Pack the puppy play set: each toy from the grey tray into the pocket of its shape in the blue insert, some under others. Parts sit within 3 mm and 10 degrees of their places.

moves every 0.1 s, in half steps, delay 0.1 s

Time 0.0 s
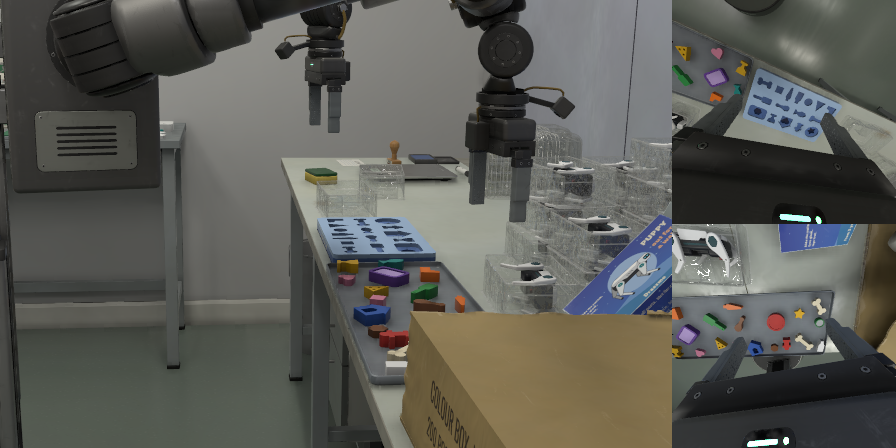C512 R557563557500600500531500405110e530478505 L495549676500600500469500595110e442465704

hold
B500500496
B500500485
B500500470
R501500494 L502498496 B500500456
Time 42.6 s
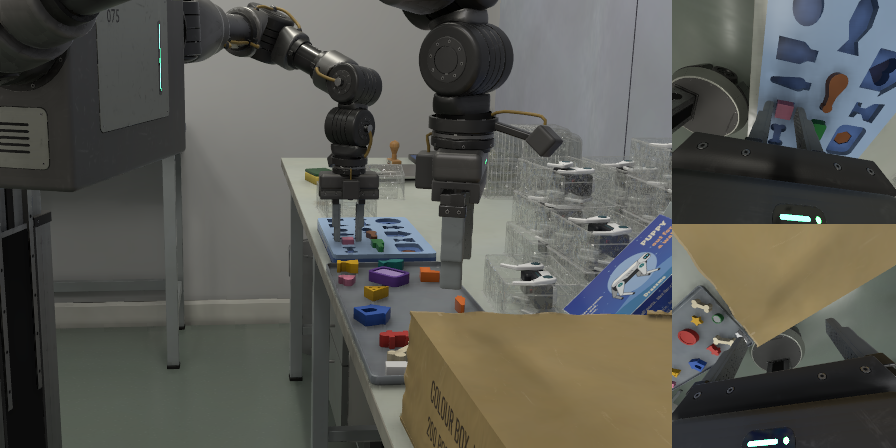C512 R534563481500600500479500402110e484477449 L507603679500600500600500510028e464507712

hold
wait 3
L498490501
L500480500
L500472496
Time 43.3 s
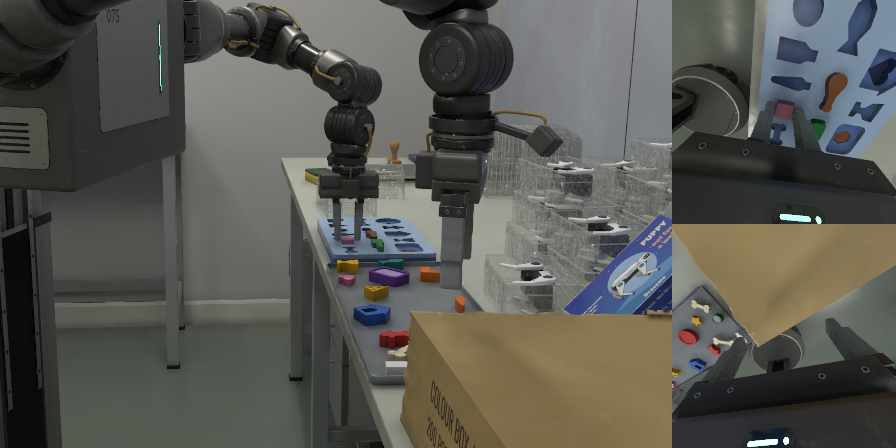C512 R534563481500600500479500402110e484477449 L507602679500600500599500510027e463507712

L499472484500500500520
L499480458500502500500
L501492426500506500500
Re499500498 L501498397501508502500e583488466
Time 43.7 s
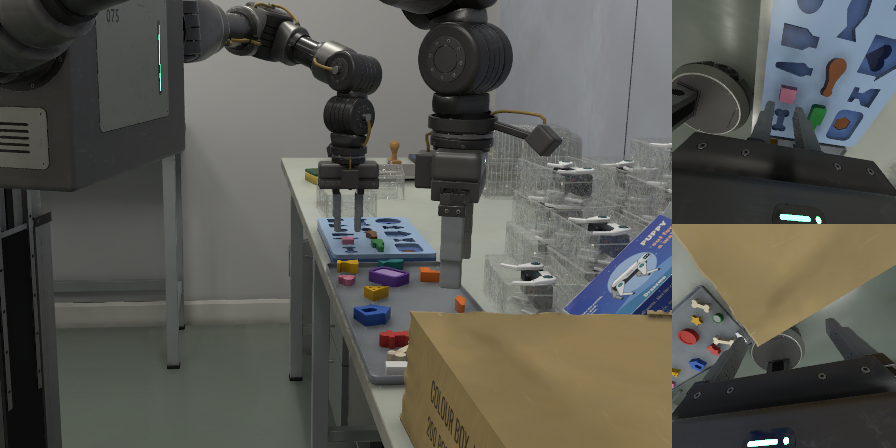C512 R534562481500600500479500402110e484477449 L507598671500600500600500508027e468506710

L500500384501510502500e600486453
L501500393500508500500e597488448
L499504416500506500500
L498506449
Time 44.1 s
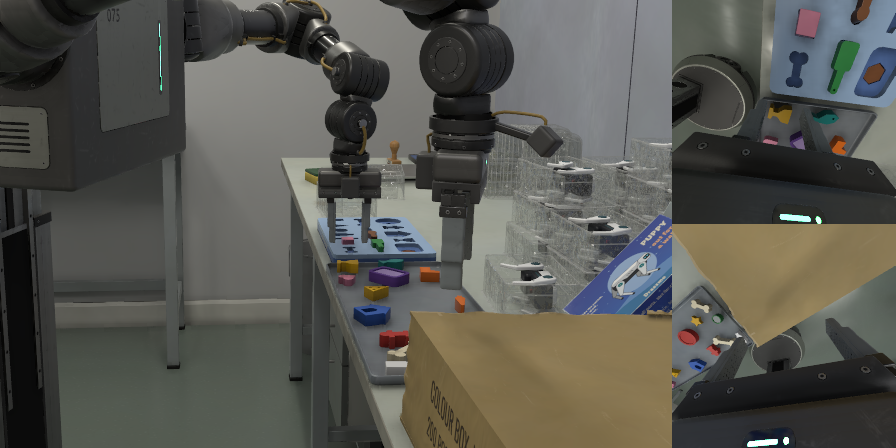C512 R534563481500600500479500402110e484477449 L507598650500600501600500503047e486504701

L498508478498502501500
L498506494
L502504499
L502502499
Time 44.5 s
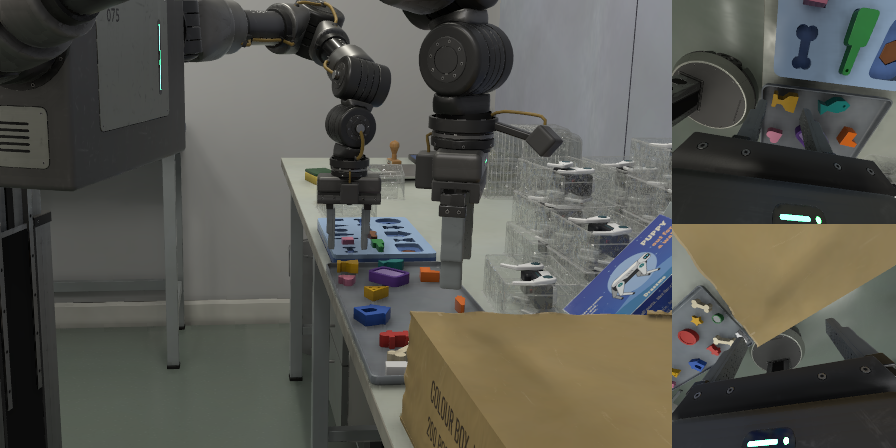C512 R534563481500600500479500402110e484477449 L507599647500600500600500502047e489504699

hold
hold
hold
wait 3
L498510501
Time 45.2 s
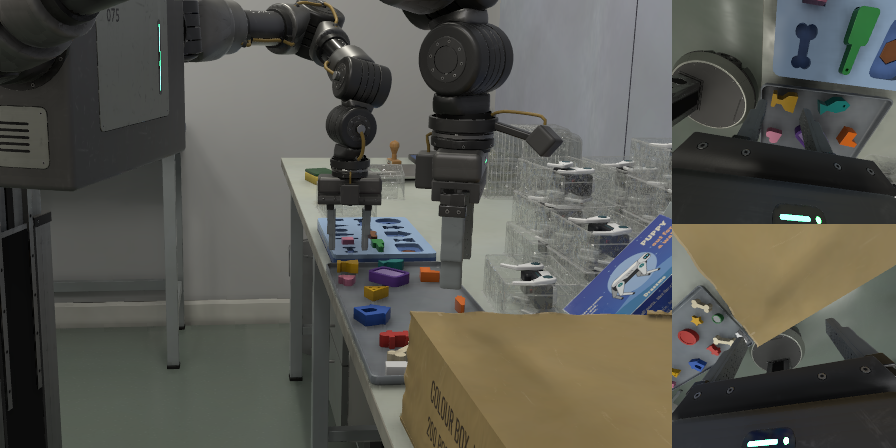C512 R534563481500600500479500402110e484477449 L507599647500600500600500502047e489504699

L498518501500502500500
L498526501
L500526500
L499524498
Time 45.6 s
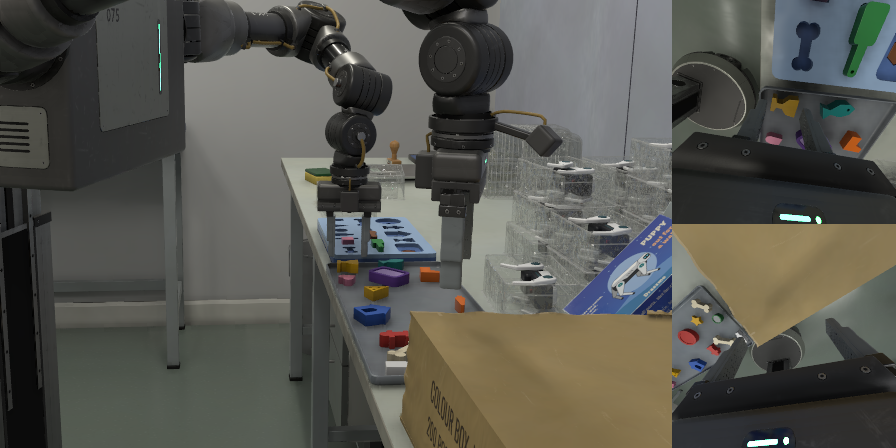C512 R534563481500600500479500402110e484477449 L507604647500600500600500501047e490507698

L500518500
L500512500
L500504500500500500460
L500500500500500500460
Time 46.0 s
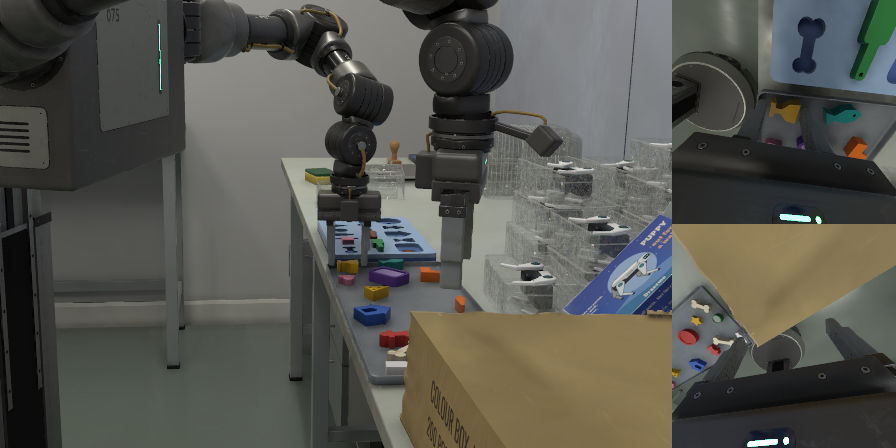C512 R534563481500600500479500402110e484477449 L507607647500600500600500501047e491508697

L500500500500500500460
L500500500500500500460
L498500501500500500490
L498500501500500500490
L500498500500500500490
L500492500
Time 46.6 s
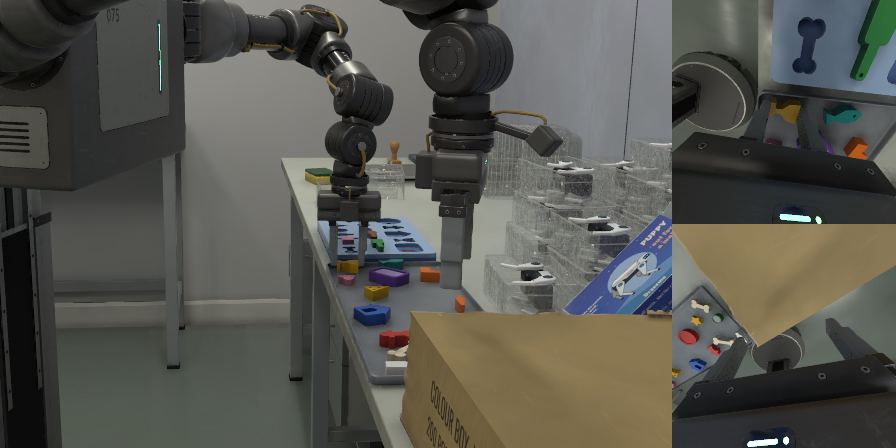C512 R534563481500600500479500402110e484477449 L507607647500600500600500501037e490508698

L500484500
L500472500
L503462505
L513462520500498500500
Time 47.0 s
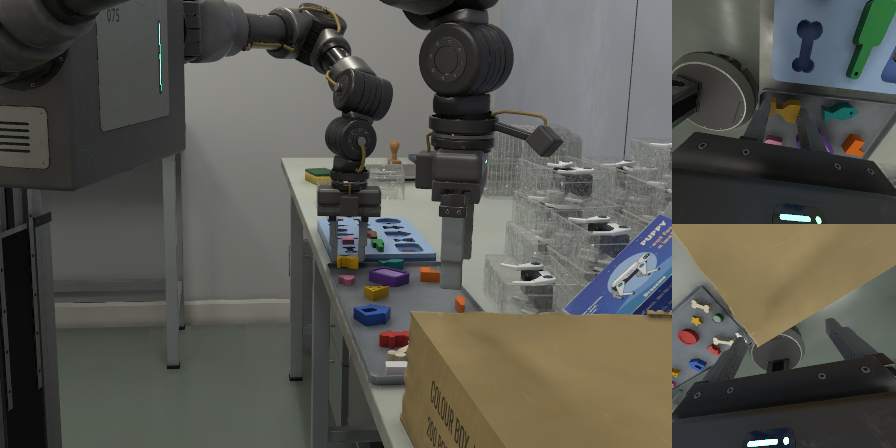C512 R534563481500600500479500402110e484477449 L507603647500600500600500501037e489506699

L525466536500496500500
L544478562500494500500
L561488585502494499500
L574496605502492499500e469494518
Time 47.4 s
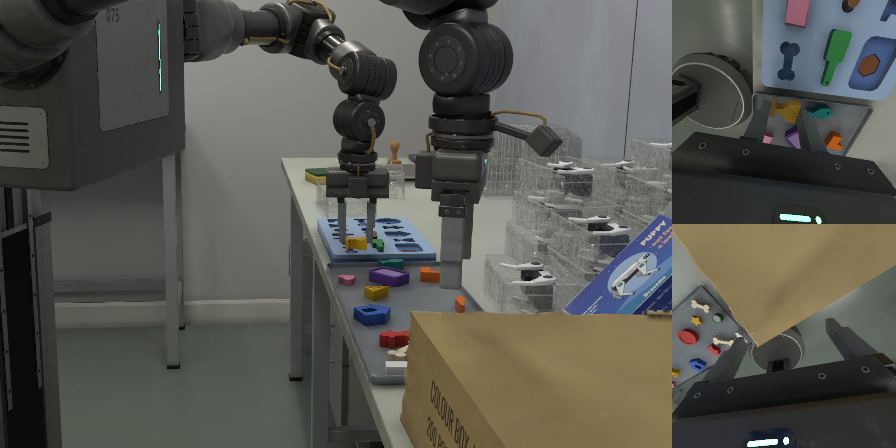C512 R534563481500600500479500402110e484477449 L514597657500600499600500504037e482504703

L579500613502490499500e482492513
L574502609502490499500e496496505
L565504596502492499500e507500496
L549508571502494499500e514498491
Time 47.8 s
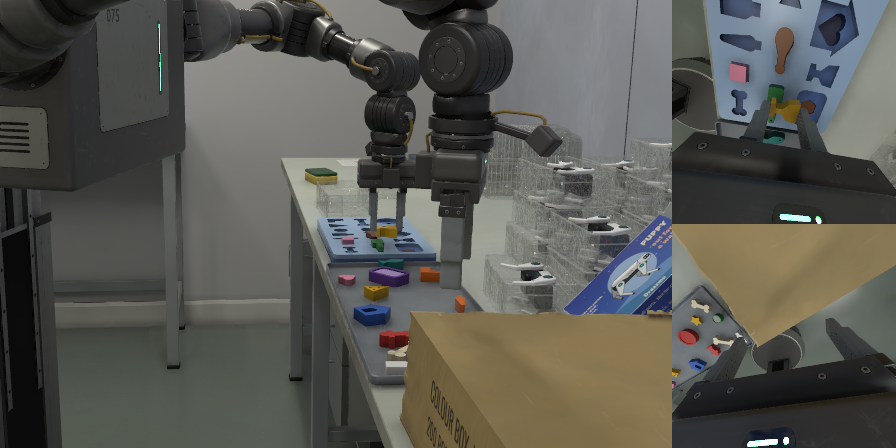C512 R534563481500600500479500402110e484477449 L529597678499600499599501510037e481503704

L533514545e516502492
L517516523
L506514510
L501510502500498500500
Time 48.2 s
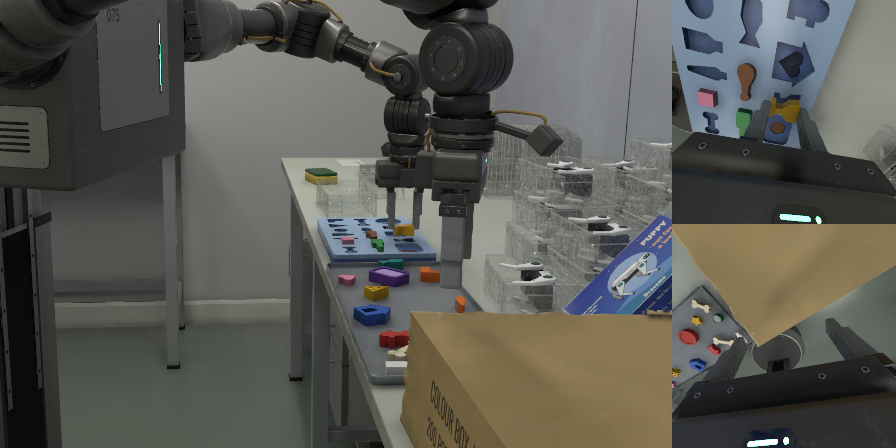C512 R534563481500600500479500402110e484477449 L535599687500600500599500512037e483504703

L500506500
hold
hold
L500500500
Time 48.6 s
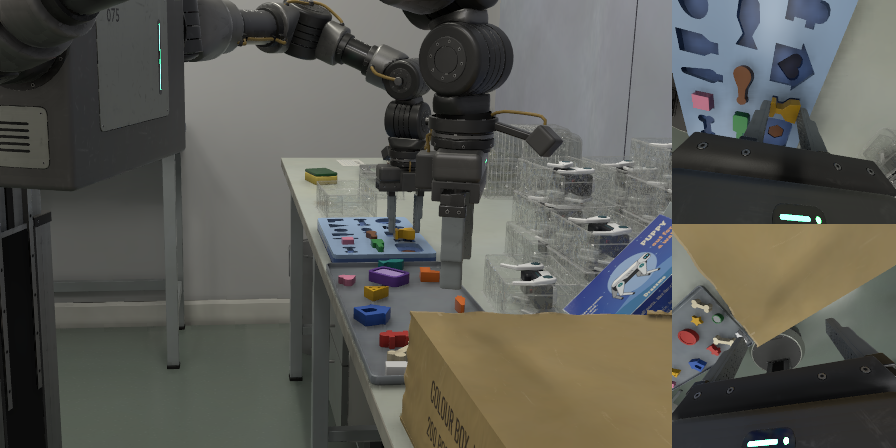C512 R534563481500600500479500402110e484477449 L535601687500600500599500513037e483504703

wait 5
L500502500500502500500
L500504500
L500506500
L500506500
L500508500
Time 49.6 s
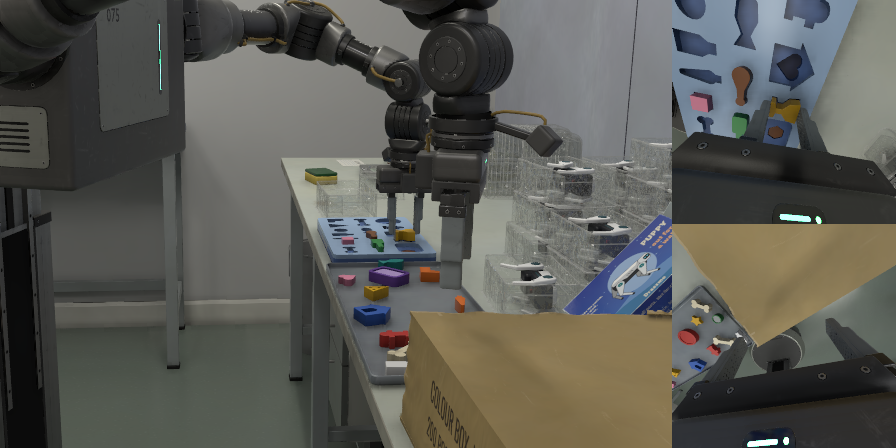C512 R534563481500600500479500402110e484477449 L535602687499600500599501512037e484504702

L500508500
L500508500
L500506500500500500510
L500502500500500500505
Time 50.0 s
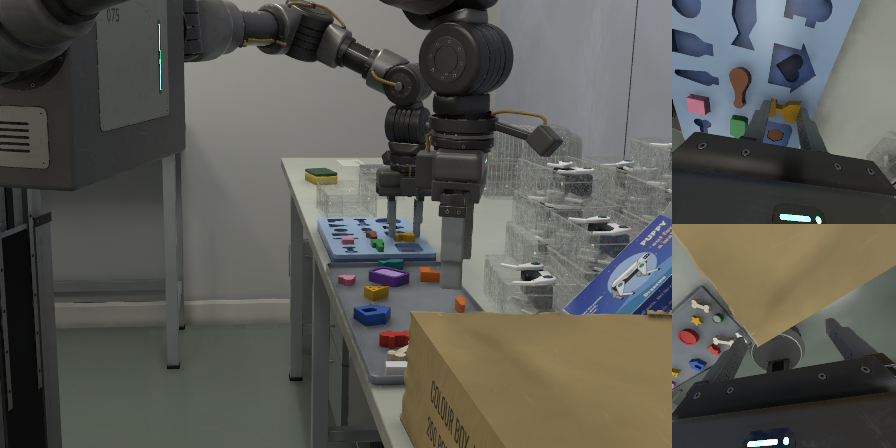C512 R534563481500600500479500402110e484477449 L535603687499600500599501512037e484505702

hold
hold
hold
hold
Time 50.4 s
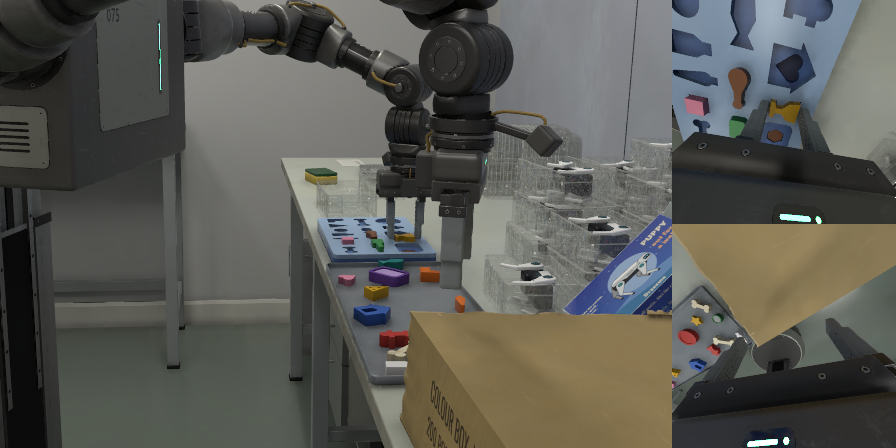C512 R534563481500600500479500402110e484477449 L535603687499600500599501512042e484505702

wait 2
L499490498
L499480498
L500472493
L504472483499502498482
L509480454500504500500
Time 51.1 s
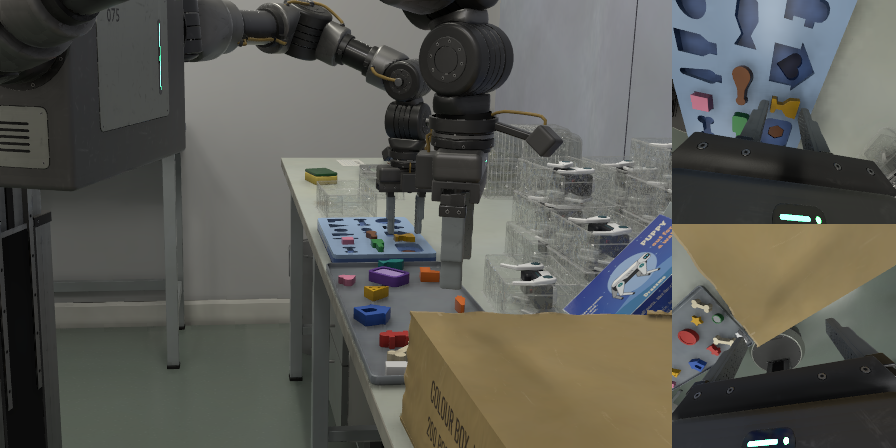C512 R534563481500600500479500402110e484477449 L535599686500600500599500512042e483504703

L515490422500506500500
L519498388500510500500
L523500367500512500500e569490449
L523500357500512500500
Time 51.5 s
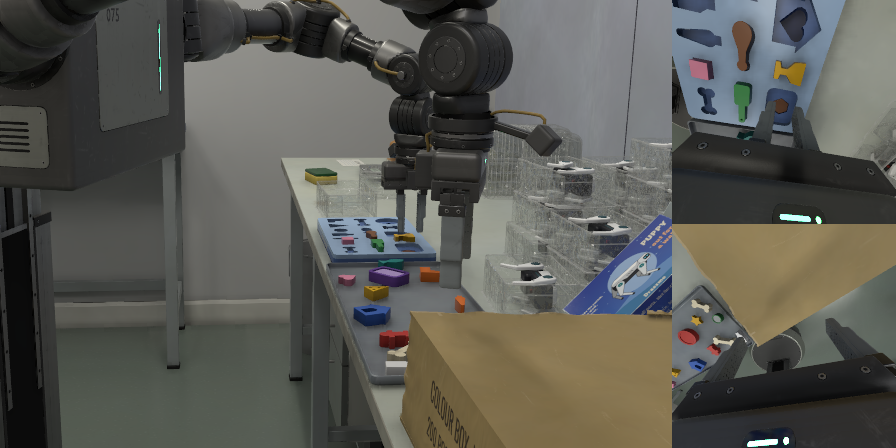C512 R534563481500600500479500402110e484477449 L538598669500600500600500507024e493503696

L523498357500512500500
L524498355500512500500
L525500356500512500500
L525500356500512500500e575500398
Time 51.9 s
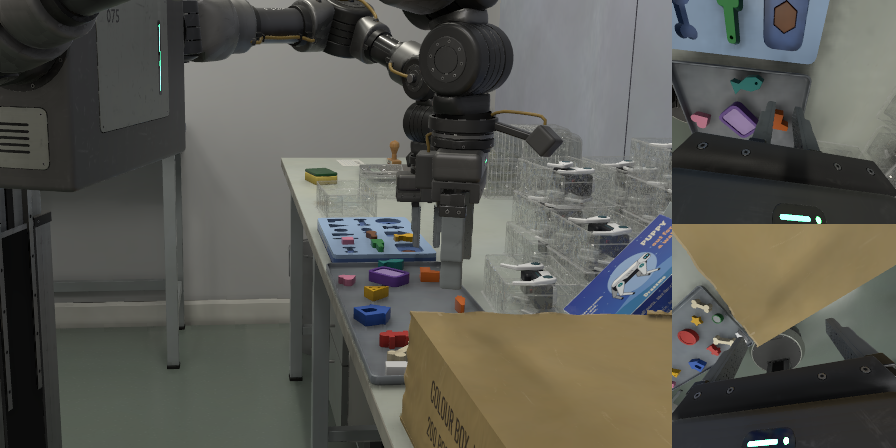C512 R534563481500600500479500402110e484477449 L543597640500600500600500498024e510503678

L524500355498512501500e569498388
L523498357500512500500e562500385
L522500363500512500500e552506384
L519500384500510500500e539504397
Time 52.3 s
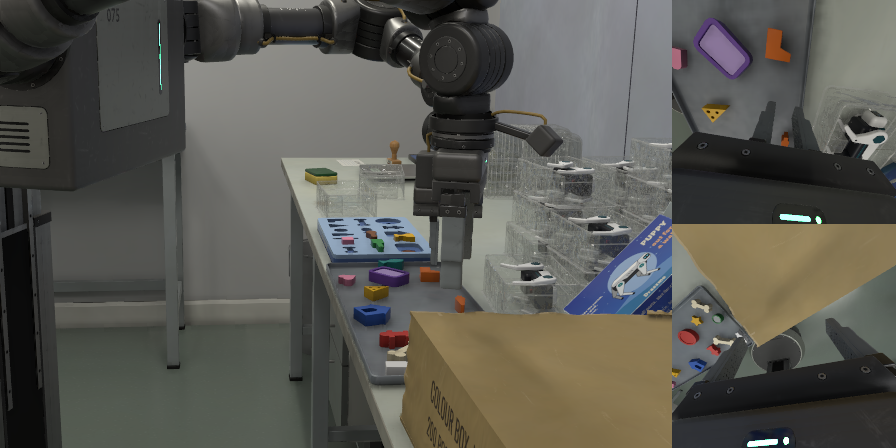C512 R534563481500600500479500402110e484477449 L548598610500600500599500490024e522503655

L514502410499508498500
L510506449
L504510476
L501506494498502501500
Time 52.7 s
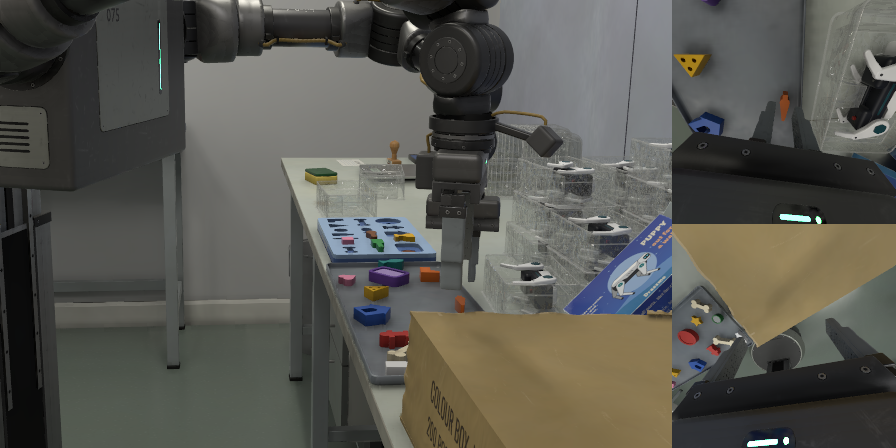C512 R534563481500600500479500402110e484477449 L551599594500600500599500485024e526504643

L500504500
L501502502500500500500
hold
hold
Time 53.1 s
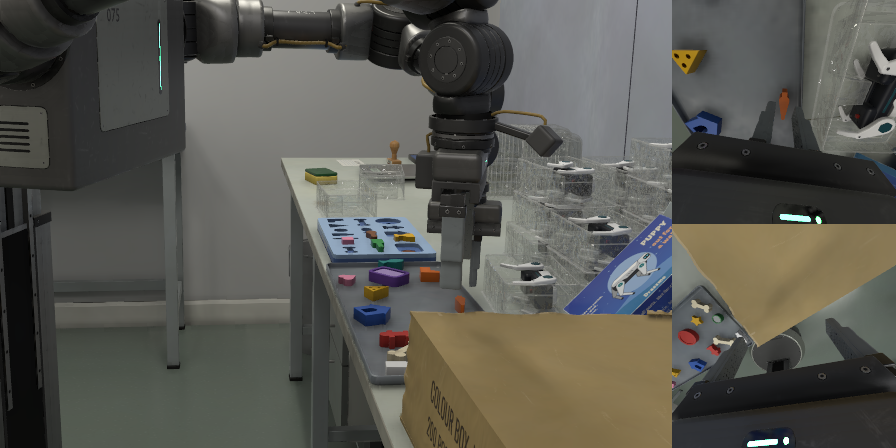C512 R534563481500600500479500402110e484477449 L551599594500600500599500485024e526504643

hold
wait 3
L499508498
L499518498
L497526499500502500500
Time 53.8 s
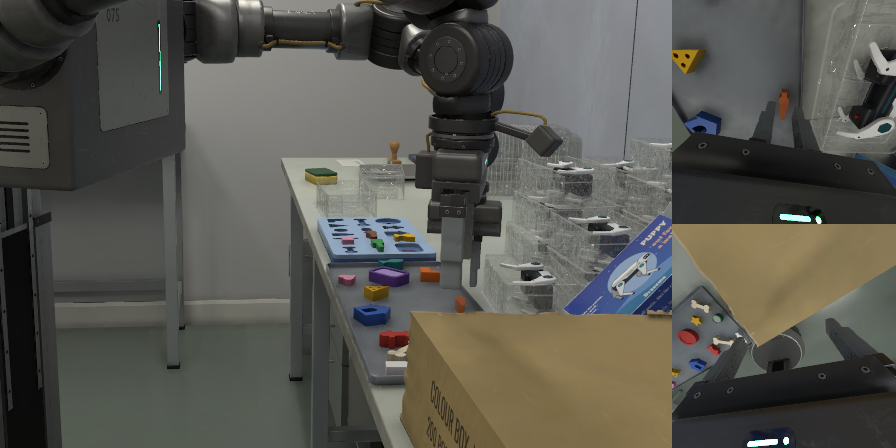C512 R534563481500600500479500402110e484477449 L551600594500600500599500485024e526506643

L498528501
L500524500
L500518500
L499510498
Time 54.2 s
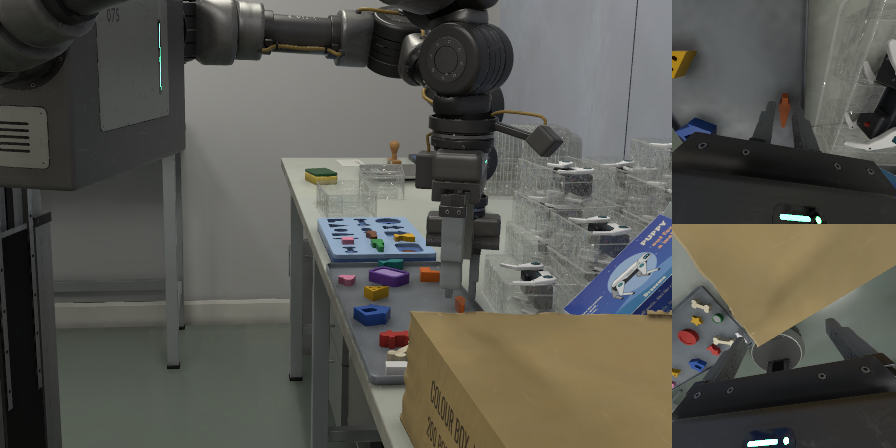C512 R534563481500600500479500402110e484477449 L551605594500600500599500484024e526509642

L499506498500500500476
hold
hold
hold
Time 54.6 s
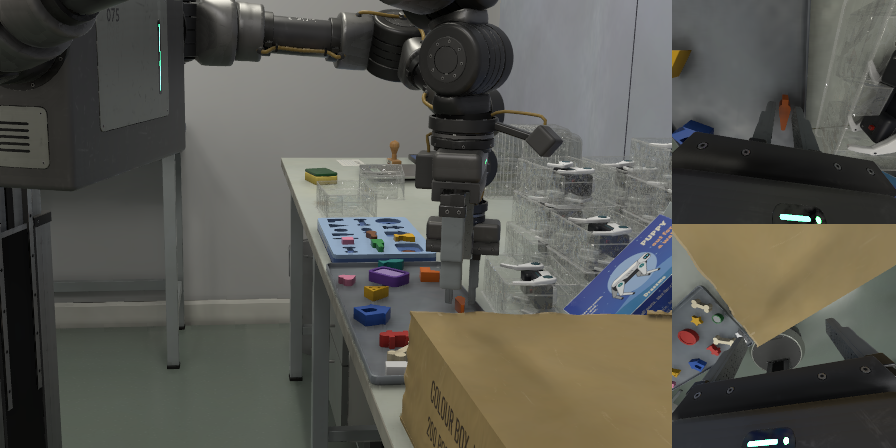C512 R534563481500600500479500402110e484477449 L551607594500600500599500484015e526509642

hold
L500492500
L500484500
L499472503
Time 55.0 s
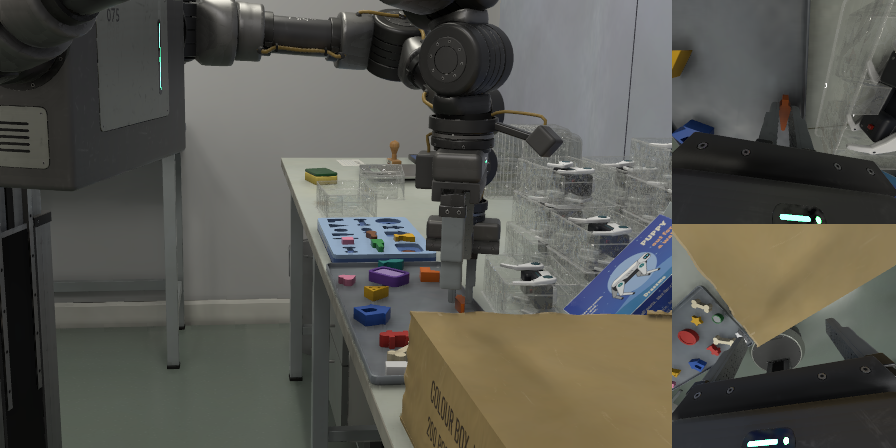C512 R534563481500600500479500402110e484477449 L551605594500600500599500484015e526508642

L495464508500502500500
L491462520500508500500
L483466537500516500500
L470476564500528500500e480470565
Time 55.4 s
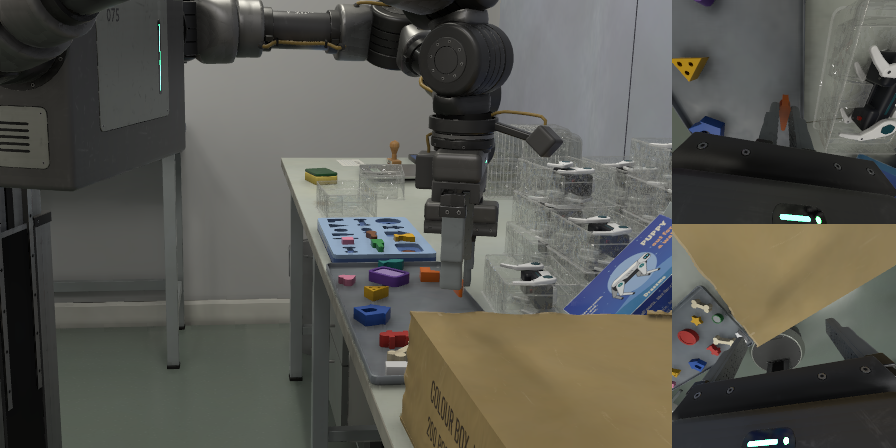C512 R534563481500600500479500402110e484477449 L549598598500600500598500478015e525504647

L459486588500538500500
L449494610501548502500
L443498623501554502500
L442500629500556500500
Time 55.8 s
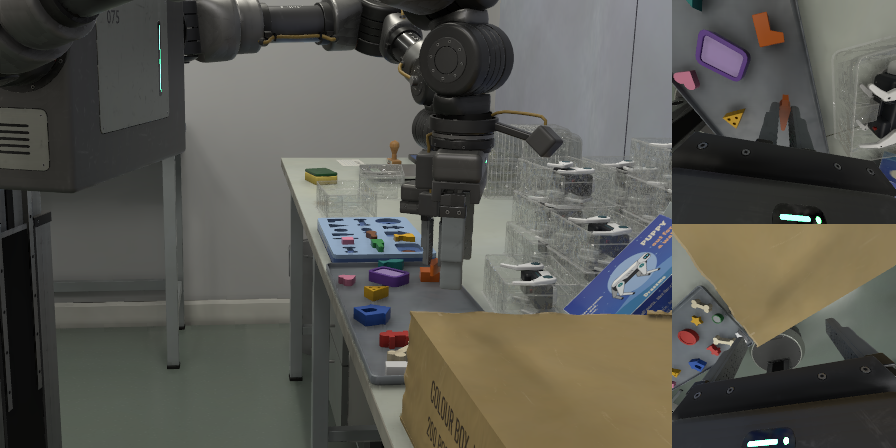C512 R534563481500600500479500402110e484477449 L541596615500600500588500453015e519500662

L440502630500556500500
L440500630500556500500
L440500633501558502500e403498604
L440500633501558502500e395500595
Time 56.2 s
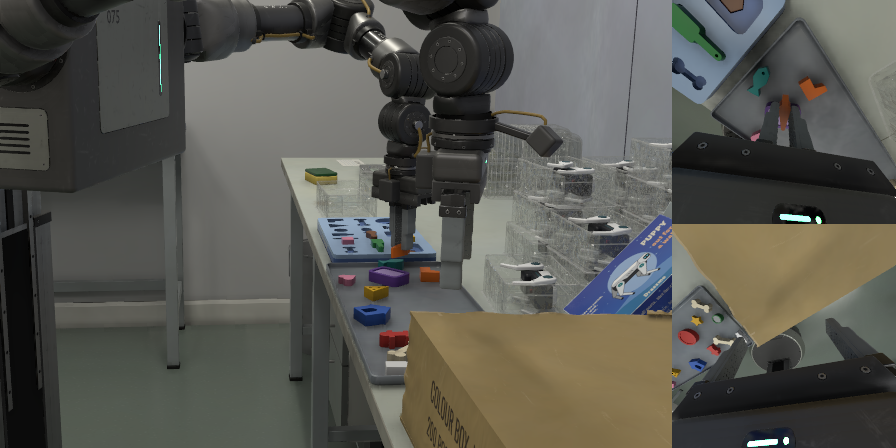C512 R534563481500600500479500402110e484477449 L528596645500600500559500419015e498500691

L439500631500558500500e385508587
L439500628500558500500
L441500627500556500500
L447504614502550499500
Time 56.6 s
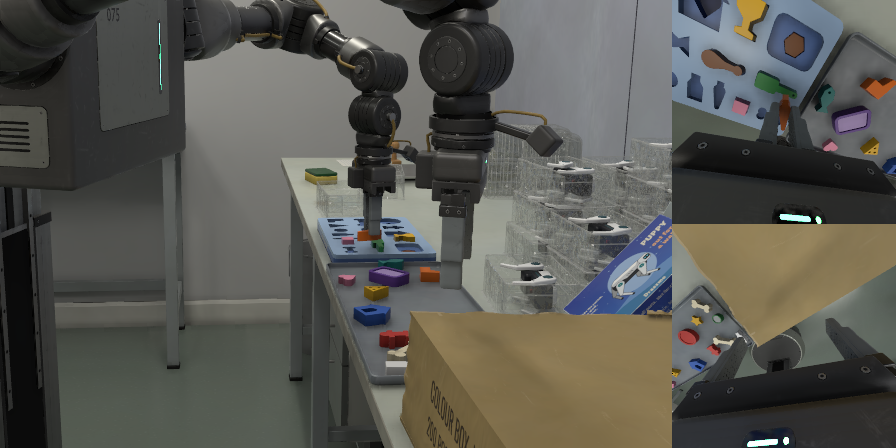C512 R534563481500600500479500402110e484477449 L515596672500600499523499403015e473503708

L455506597502544499500
L470510569503532501500
L480514543501520502500
L492514521500510500500
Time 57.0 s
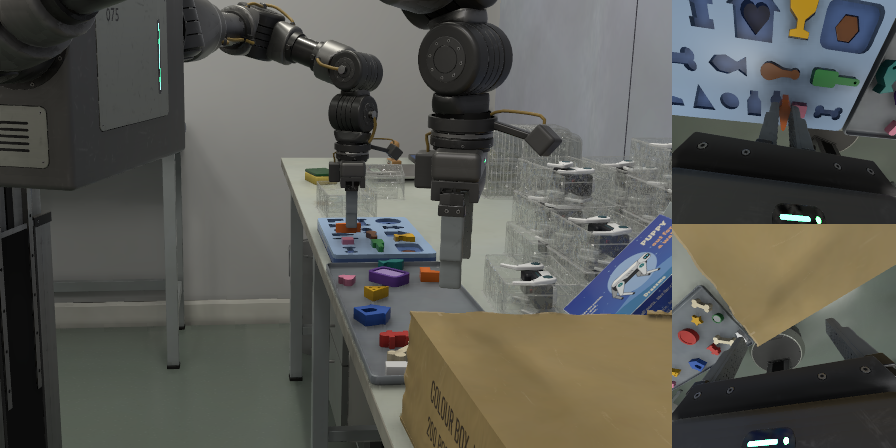C512 R534563481500600500479500402110e484477449 L508598687500600500499500400015e459506713

L496512509502504499500
L498510501502502499500
L499506498
hold
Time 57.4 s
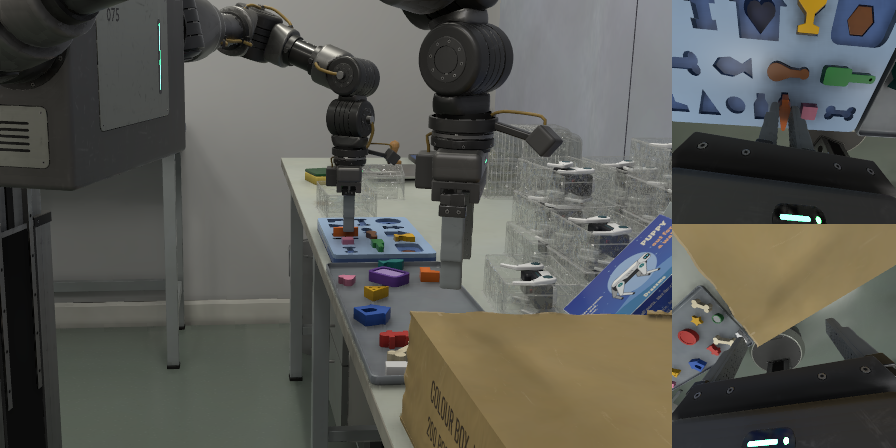C512 R534563481500600500479500402110e484477449 L508601688500600500497500400015e459507713

L500500500
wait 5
L500500500
L498502501
L498506501
L498508501
L500508500
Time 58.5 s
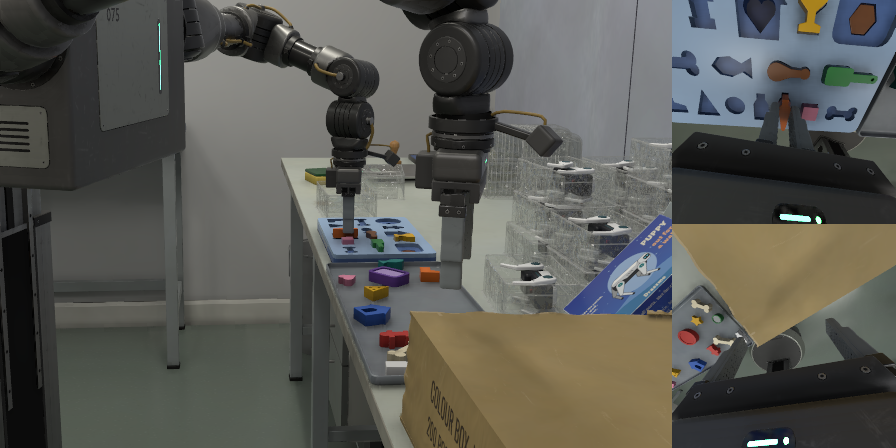C512 R534563481500600500479500402110e484477449 L508601689500600500497500400015e459507713

L500500500
hold
hold
hold
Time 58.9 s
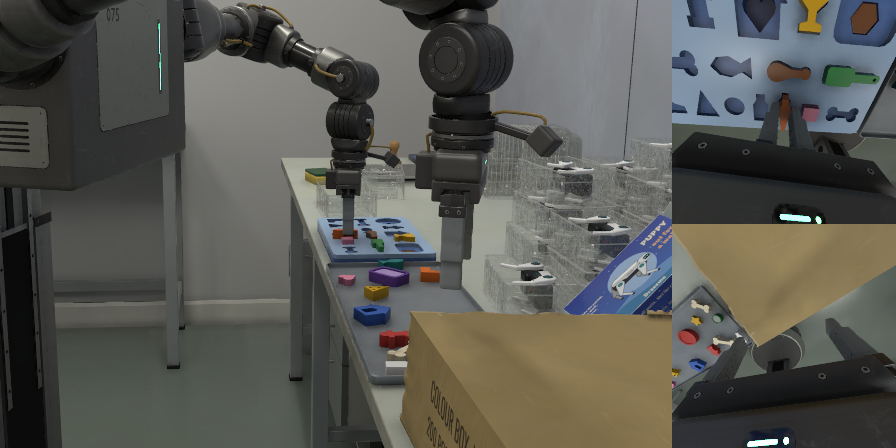C512 R534563481500600500479500402110e484477449 L508602689500600500497500400015e459507713

hold
hold
L500492500e494516502
L500486500
hold
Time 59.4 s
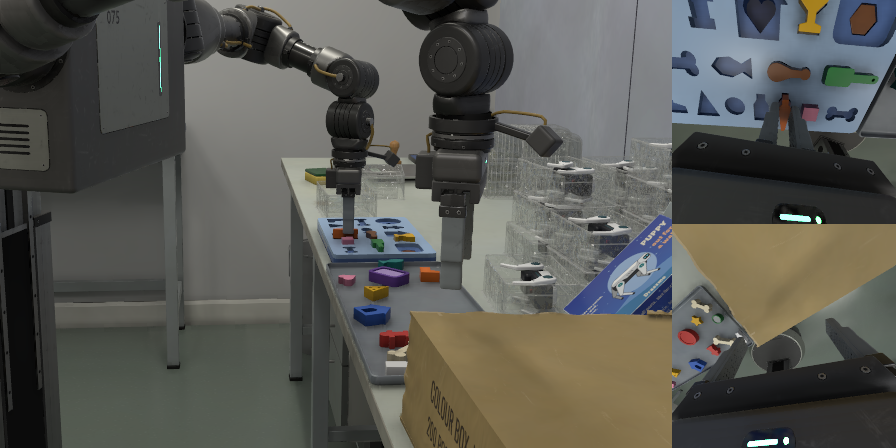C512 R534563481500600500479500402110e484478449 L508601689500600500497500400015e457509714

hold
L500502500
hold
L500502500
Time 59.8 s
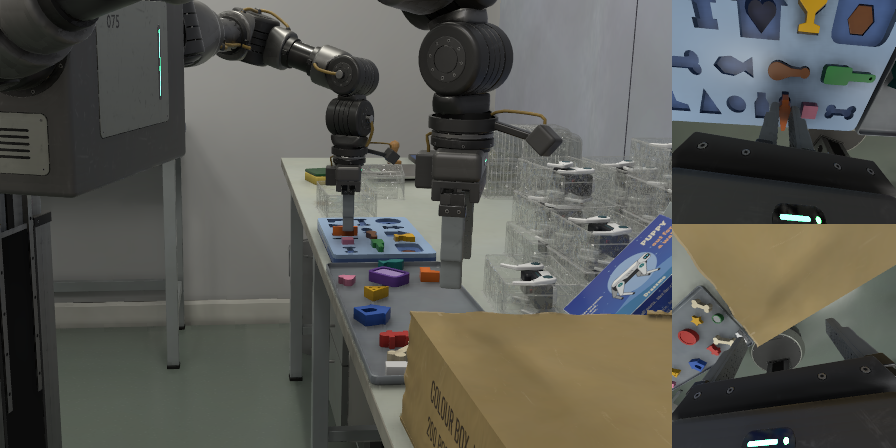C512 R534563481500600500479500402110e484478449 L508600689500600500497500400015e458509714

hold
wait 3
L500502500500498500500
L502504499
L502508499
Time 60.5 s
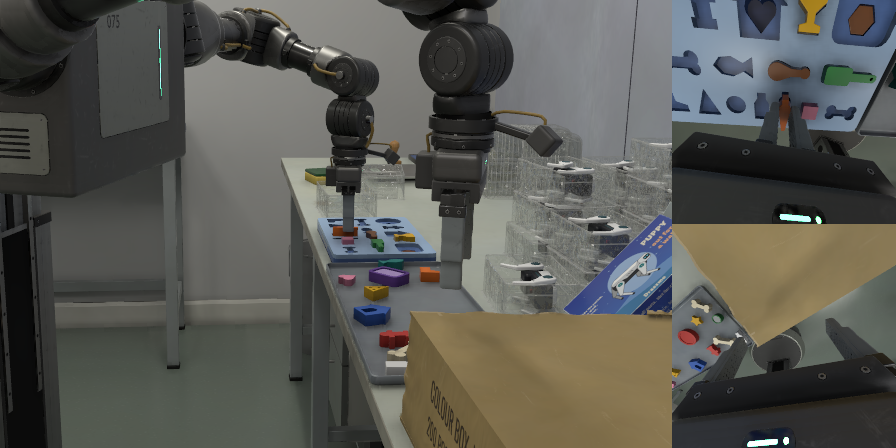C512 R534563481500600500479500402110e484478449 L508601689500600500498500400015e458509714

L500508500
L500508500
L499506498
L499508498
